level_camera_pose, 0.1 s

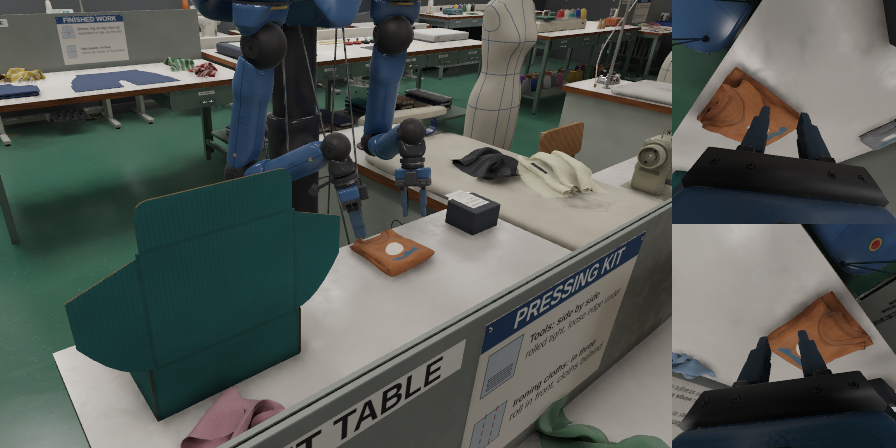R 80 627 1177, 30 94 -18, 1 18 98, 40. L 239 629 1297, 8 94 -34, 95 -18 -26, 39. Base. Camera 724, 1 46 89, 100 -3 0
R520657544530594482501518598040 L560657574508594466595482474039 B500500500

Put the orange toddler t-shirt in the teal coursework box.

R521657543530594486512511599041 L560657573505594467598489485041
